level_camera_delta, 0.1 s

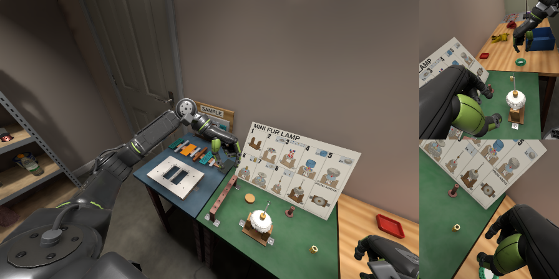R 376 467 99, -1 100 0, 40 1 92, 14, tips 15 26 124, 15 67 126, 6 44 74, -10 40 66, -21 39 59. L 63 356 331, 18 87 -45, -98 20 0, 17, tips 15 -25 124, 15 -68 125, 6 -44 75, -10 -40 66, -21 -39 59. Base. Camera 634, 0 61 79, 100 0 0

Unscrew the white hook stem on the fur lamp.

R500500500500500500501t500500500i499501500m500500500r500500500l501500500 L538498475503517498500t500499500i500500500m500500500r500500500l500500500
